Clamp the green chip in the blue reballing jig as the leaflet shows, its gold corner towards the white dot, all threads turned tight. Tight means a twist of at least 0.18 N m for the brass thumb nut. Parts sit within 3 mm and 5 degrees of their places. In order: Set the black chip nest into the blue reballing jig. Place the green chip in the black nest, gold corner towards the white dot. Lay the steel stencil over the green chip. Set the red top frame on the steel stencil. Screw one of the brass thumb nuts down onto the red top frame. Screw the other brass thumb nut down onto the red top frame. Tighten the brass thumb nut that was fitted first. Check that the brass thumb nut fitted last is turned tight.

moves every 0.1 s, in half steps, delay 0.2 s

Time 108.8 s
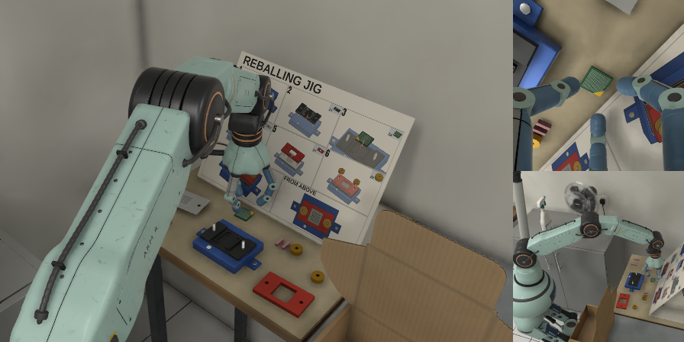C536 R501689488500600500556500583044t500470647i526515647m474515646e481591411

hold
R500502500
R500506500
R500510500
R500510500
R500510500500500502500
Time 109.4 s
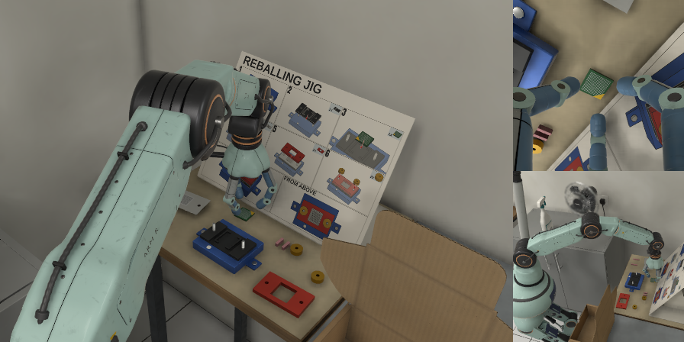C536 R501690488501600500557500582044t500470647i526515647m474515646e481592411

R500510500
R500512500
R500512500
R500510500
R500508500
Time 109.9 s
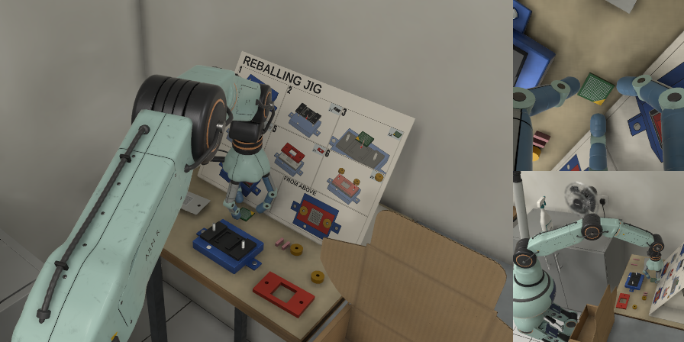C536 R501693488500600500557501582044t500470647i526515647m474515646e481594412

R500506500
R500506500
R500508500
R500500500
Rm501500500
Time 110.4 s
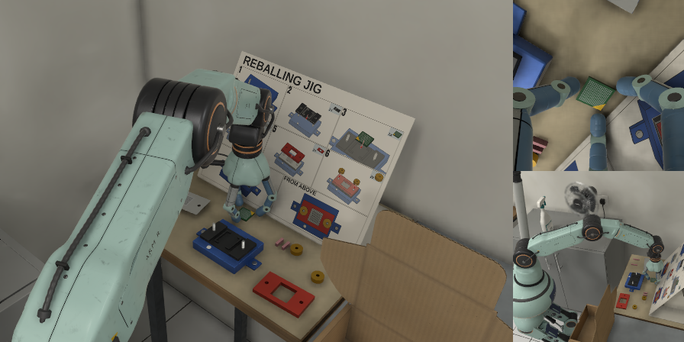C536 R501695488500600500557500582044t500470647i526515646m474515646e481595412

hold
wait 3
Rt500505500i496498500m504498500
hold
Rt500505500i496497500m504498500
Rt500505500i496497500m504498500
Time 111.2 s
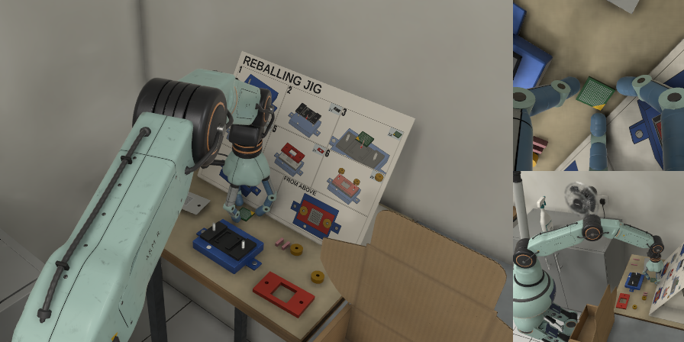C536 R501695488500600500557500582040t500473647i525514647m476514646e481595412

Rt500505500i496497500m504498500
R500502498t500505500i495497500m504498500
R500504498t500500499i495497500m499500500
R500506500t500503499i496498499m503498499
R500506500500500500500t500506498i492496496m507496497
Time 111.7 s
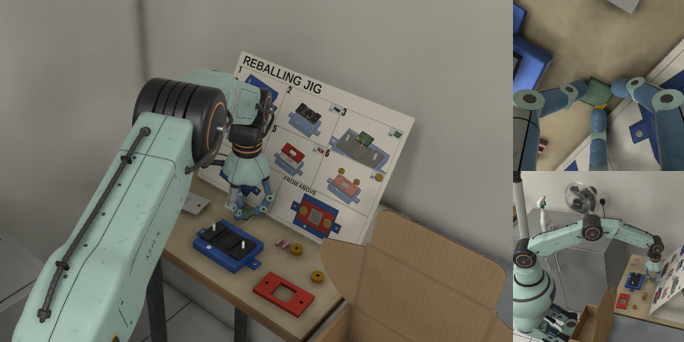C536 R501695488500600500557500582029t500479647i521512647m480512647e481595412

Rt500506498
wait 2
R500502500
hold
R500498500
R498488498500496500500
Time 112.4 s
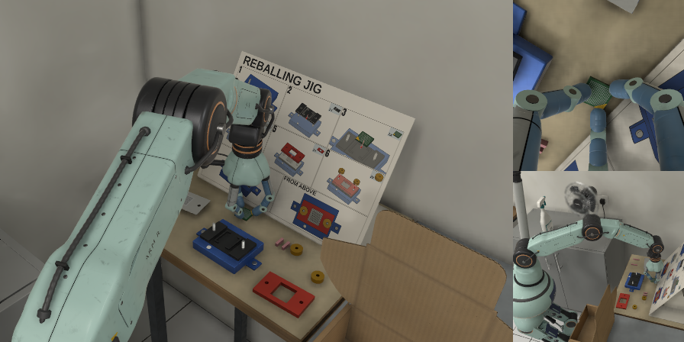C536 R501695488500600500557500582025t500483645i519510646m481511646e481595412

R497466493502480500500
R497448487502458502500
R494446478501434504500
R491456474503412505500
R492474472503402505500
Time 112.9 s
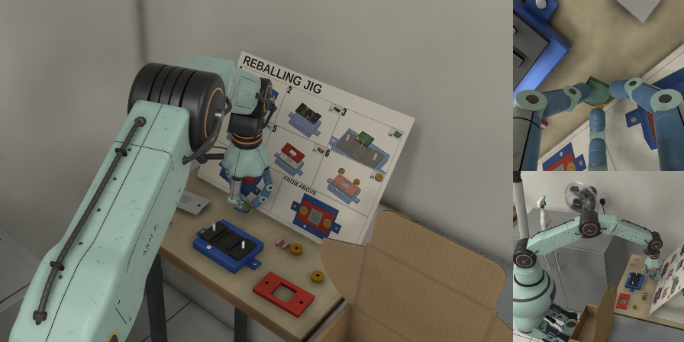C536 R500685485498600501529500596025t500482645i519510646m480510646e481585408

R492490470501398504500
R492498468501396504500
R492500468503398507500
R490500469503398507500
R490500469503398505500
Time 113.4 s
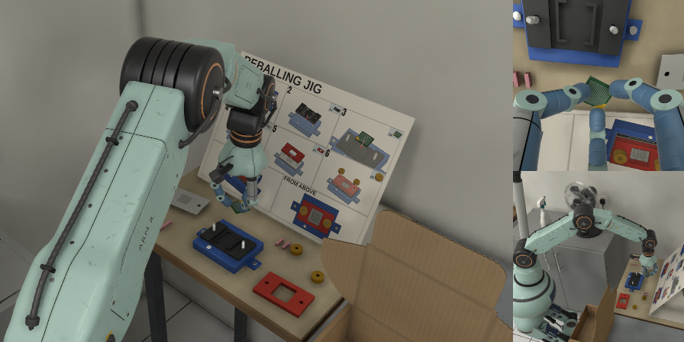C536 R498682477493600500437495578025t500482645i519510646m480510646e481576403

R490500467503396505500
R492500468501396504500
R492500470501398504500
R490500469503398505500
R492500470503400505500
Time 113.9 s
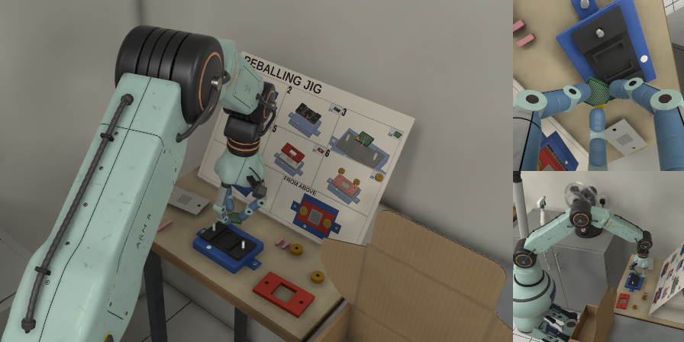C536 R495682468491599495401490492025t500482645i519510646m480510646e480572401

R493500472501406504500
R494500478501426504500
R497502485502452502500
R500512492500474502500
R498522498
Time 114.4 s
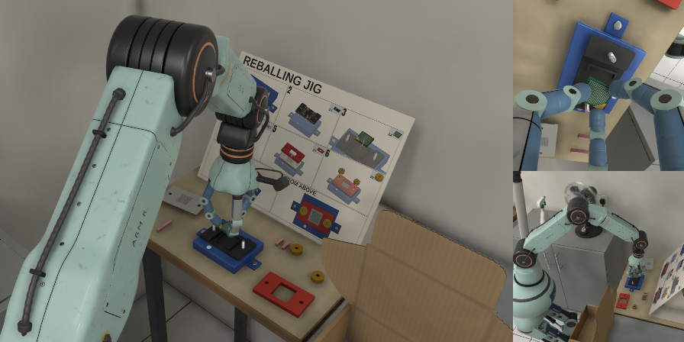C536 R494682461493599491434488426025t500482645i519510646m480510646e479569399

R500522500500498500500
R500518500
R500510500
hold
hold
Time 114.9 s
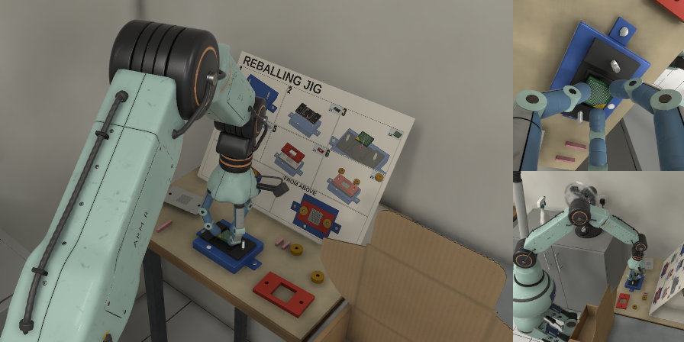C536 R494687461493599490438487423025t500482645i519510646m480510646e479571400

hold
R500502498506504501500
R500502498508506502500
R500502498506504501500
R500506500
hold
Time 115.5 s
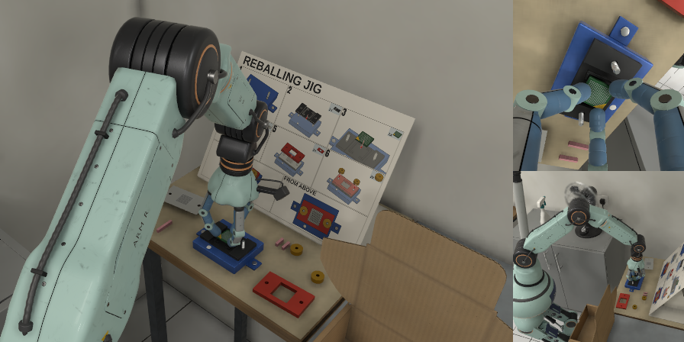C536 R494687460492599494435490424025t500482645i519510646m480510646e480570399

R502504500
R502502500
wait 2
Rt500501500i495498498m506498498
Rt500495500i500501499m500501499
Rt500488501i506505500m494505500
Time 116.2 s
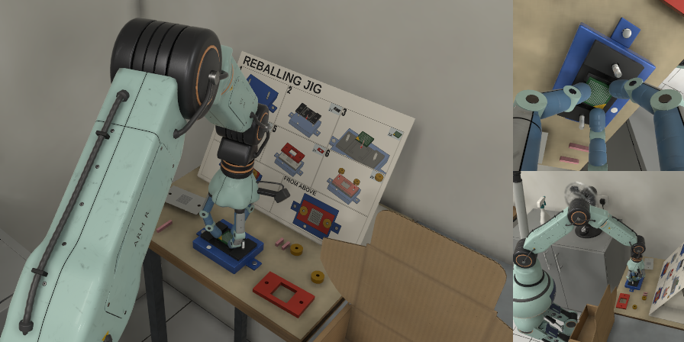C536 R494688461492599495435490424025t500482645i519510646m480510646e480570400

Rt500487501i508506500m492506500
R500498500t500491501i508505501
R500494500
R500486500
R500480500
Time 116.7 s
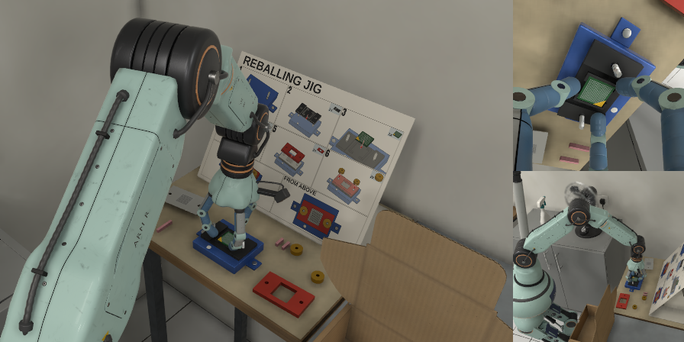C536 R494688461492599495435490424046t500469647i527516646m473515646e480570399

R500476500
R500478500
R500486500
hold
hold
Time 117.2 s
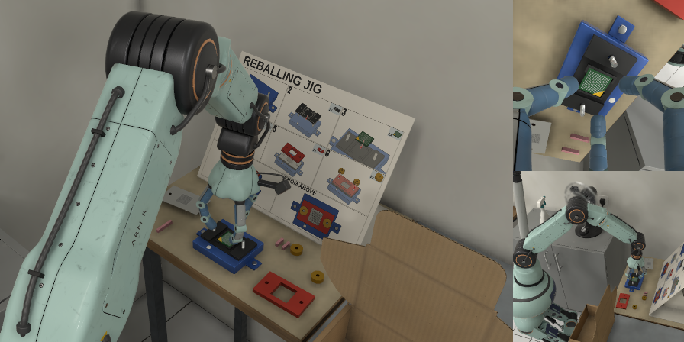C536 R494682461492599495435490424048t500468647i528516646m472516646e479567397

hold
R497492504t500488500i510506500m490506500
R492486511502502500500t500486500i512507500m488507500
R473488533502506498500
R454494556501512496500
R439498577499518494500
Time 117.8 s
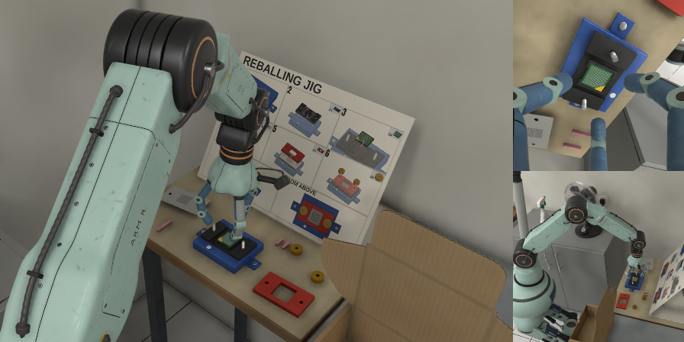C536 R492680463492600496434491425069t500457647i536521647m464521646e478567398

R428500591501522494500
R423506594504524493500
R423514594506524493500
R434530580505522495500
R448542563505520497500
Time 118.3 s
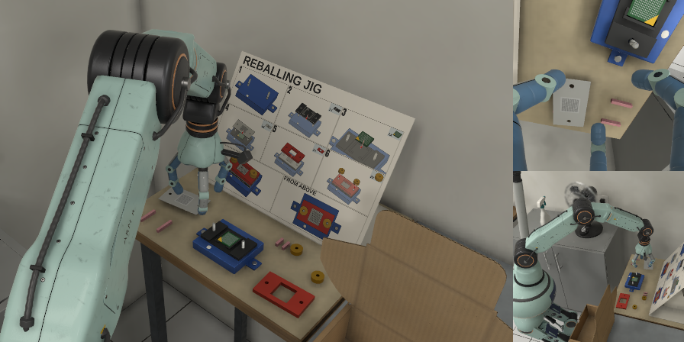C536 R474680485497600497421496439075t500455647i539523646m461522646e467583410

R470534537503512496500
R489522516502504498500
hold
hold
hold
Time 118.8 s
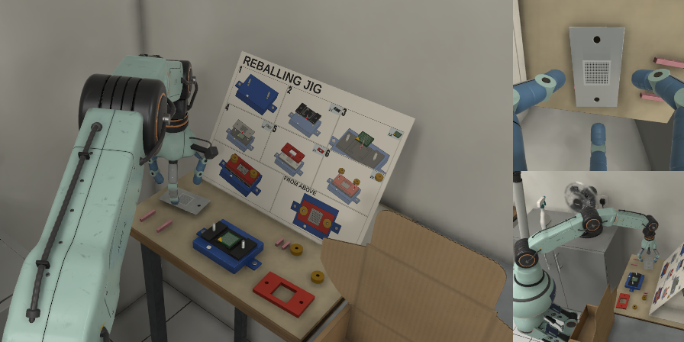C536 R464688497500600500414500449075t500454647i539523646m461522646e462596416

hold
R502512502500502500500
R502522502500504500500
R502524500
R502518500
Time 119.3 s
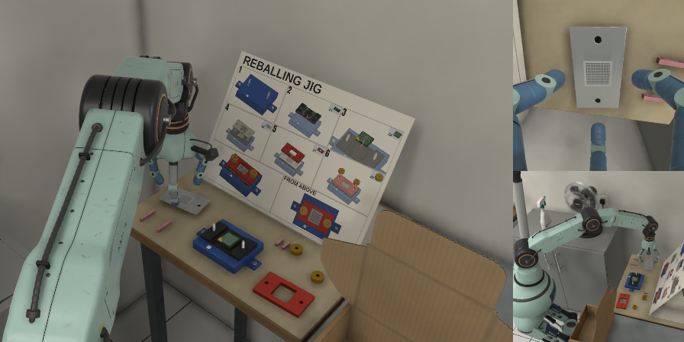C536 R464690497500600500414500449075t500454647i539523646m461522646e463597416

R500514500
R500508500
R500504500
hold
hold
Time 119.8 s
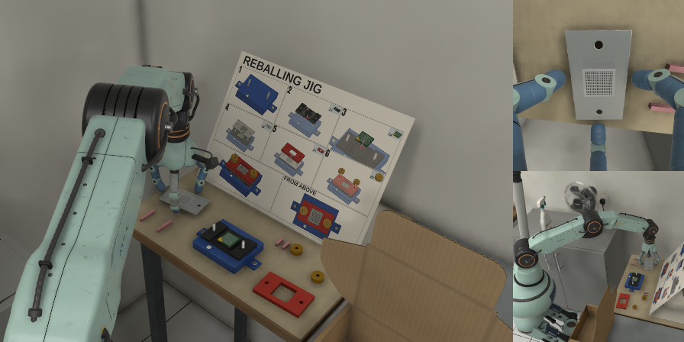C536 R465694497500600500413500450075t500454647i539523646m461522646e463599417

hold
Rt500505500i496497500m504498500
hold
Rt500505500i496497500m504498500
Rt500505500i496498500m504498500
Rt500505500i496498500m504498500
Rt500505500i499500500m504498500
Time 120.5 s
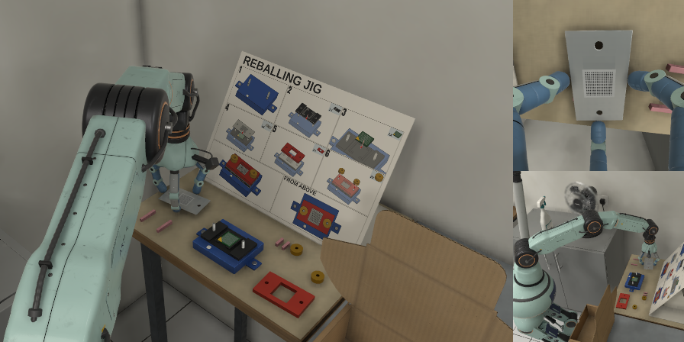C536 R465694497500600500413500450066t500460647i536520647m464520646e463599417

Rt500503499i496498499
Rt500505498i492495498m507496498
hold
Rt500505499m507496499
Rt500505499i494496499m506496499
Rt500505500i493496499m506497500
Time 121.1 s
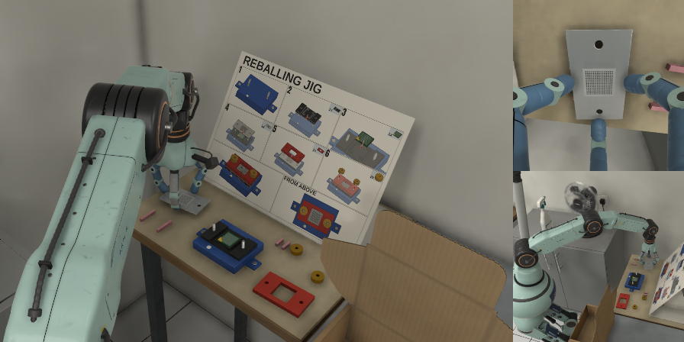C536 R465693497500600500413500450054t500466645i530518645m469518645e463599416

Rt500505499i492495498m507496498
R500504500t500506499i491494498m508495498
R500502500t500506498i490494497m509494497
R500496498t500507498i489493497m510494497
R505486495
R517464479502502498500
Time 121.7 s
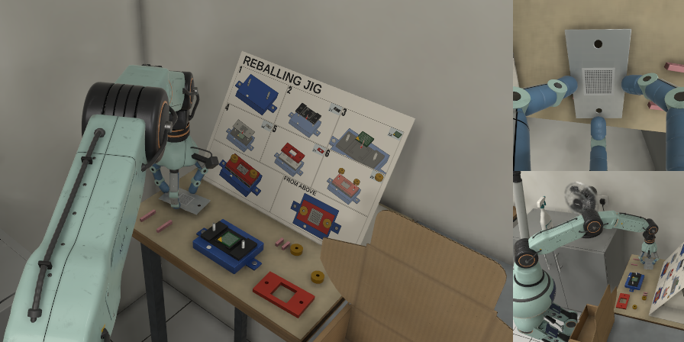C536 R465693497500600500413500450052t500467646i530518646m470517646e463598416

R531448459502504500500
R546452436500508500500
R559468422498510500500
R564484415496510501500
R564496415496512501500
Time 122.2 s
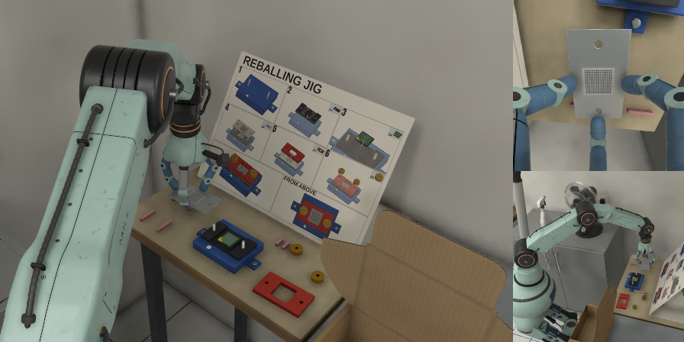C536 R475683484500600501411500455052t500467646i530518646m470517646e468578407

R561500421498512500500
R553500429500510498500
R536500452500508498500
R519500475
R508500491498502500500
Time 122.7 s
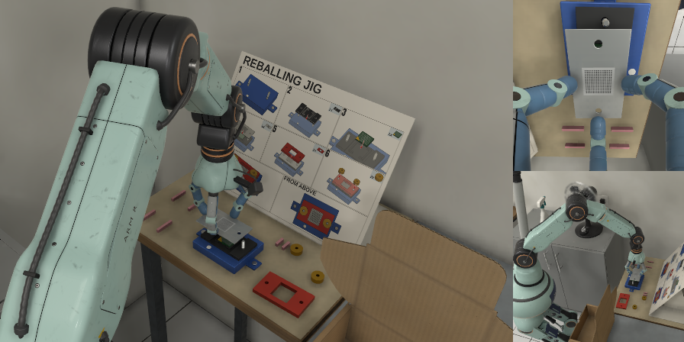C536 R490682465500600501407500464052t500467646i530518646m470517646e475566398

hold
hold
hold
R496502499498500500500
R496506501
R498508502498500500500
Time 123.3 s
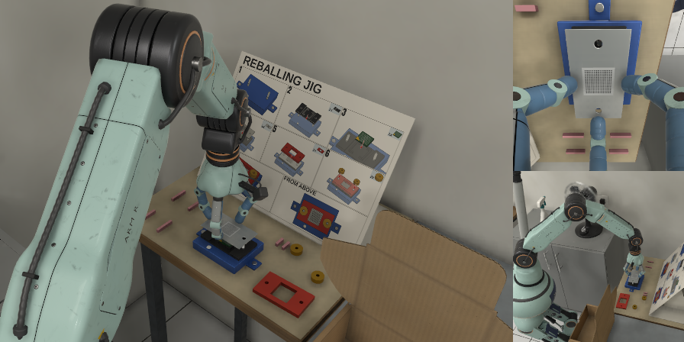C536 R491683464500600500406500465052t500467646i530518646m470517646e475565397

R500508500
R500508500
R500510500
R500510500
R500512500
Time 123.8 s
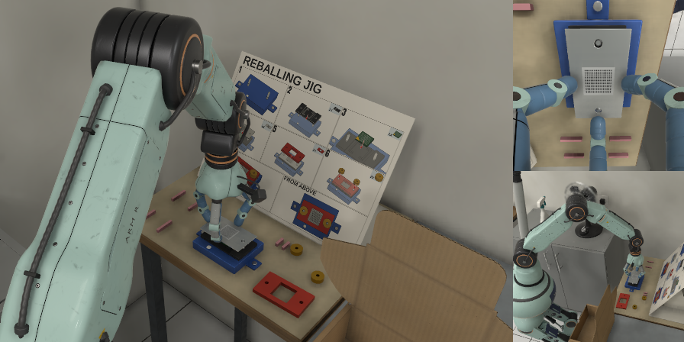C536 R490685464500600499406500465052t500467646i530517646m470516646e475567399

R498512500
R498510500
R500506500
R500504500
R500504500
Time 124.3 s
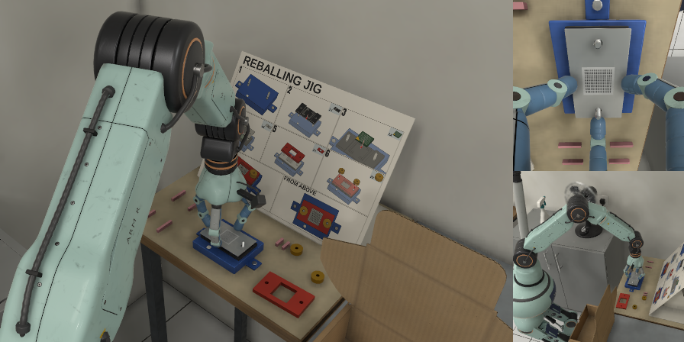C536 R490688464500600499406500465052t500467646i530517646m470516646e475569400

R500500500
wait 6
Rt500504498i492495497m507497498
Rt500496500i500500499m499501500
Rt500489501i508505500m492506501
Rt500487501i510506501m490507501
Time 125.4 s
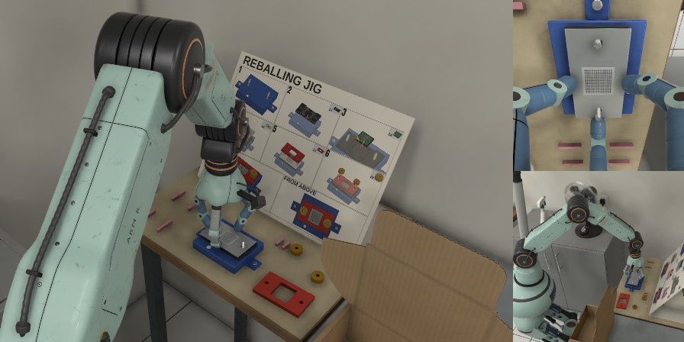C536 R490688464500600499406500465052t500467645i530517646m470516646e475568400

Rt500490501i510505501m489507501
Rt500496500i505502500m494503500
Rm498501500
Rt500494500i505503500m495503500
R500494500
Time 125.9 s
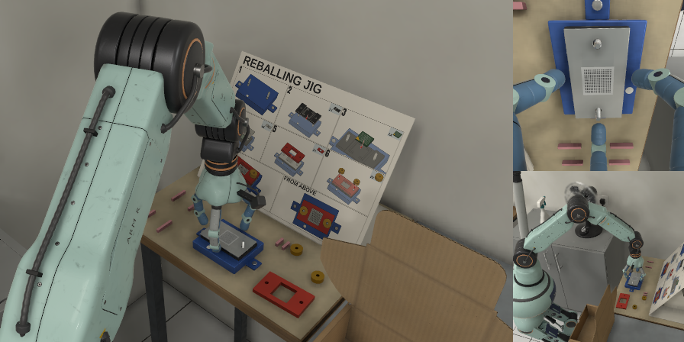C536 R490688464500600499406500465077t500454646i540523646m460523647e475568400

R503486496500504500500m496502500
R511470484500518500500
R523454470500536500500
R541446449502562500500
R555454430500584500500
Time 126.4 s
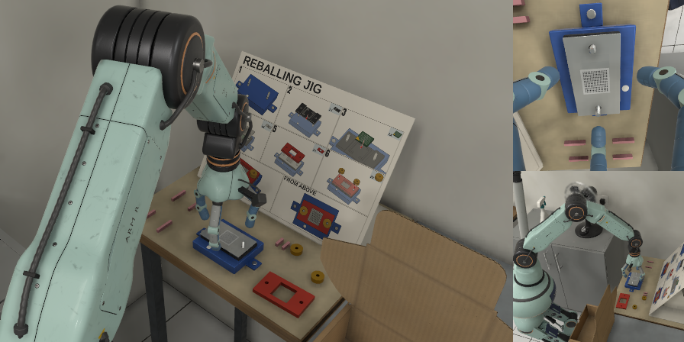C536 R493681460500600499402500478087t500448647i545525647m455526647e476563395

R563478421500596500500
R566504418500602500500
R566530420500602500500
R561548423500598500500
R549552439498576500500
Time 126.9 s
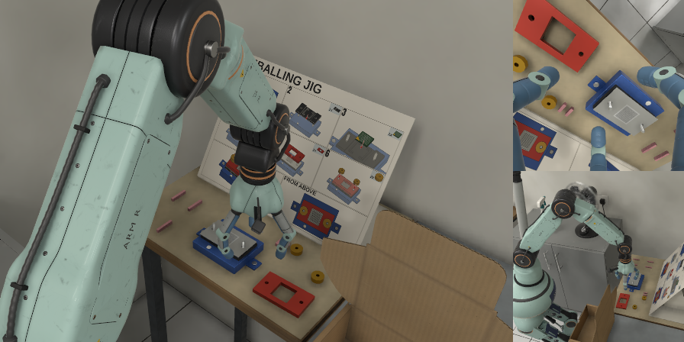C536 R510678439499600501423499564088t500448647i545526647m455526647e483554383

R536548456498554498500
R519532475500530498500
R506518491500512500500
hold
R500502500
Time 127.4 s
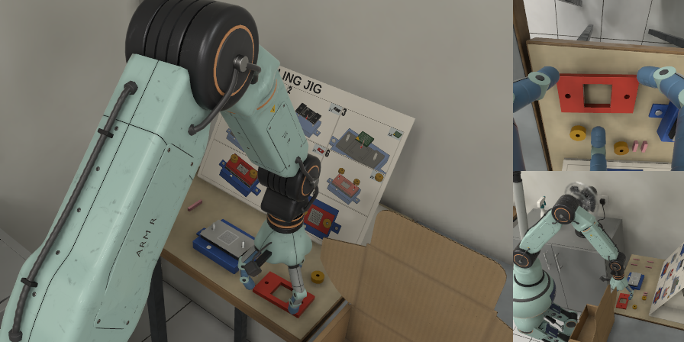C536 R518689429500600500459500591088t500448647i545526647m455526647e489557384

hold
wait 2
R502504502
R503508505500502498500
R503510507
R501510504
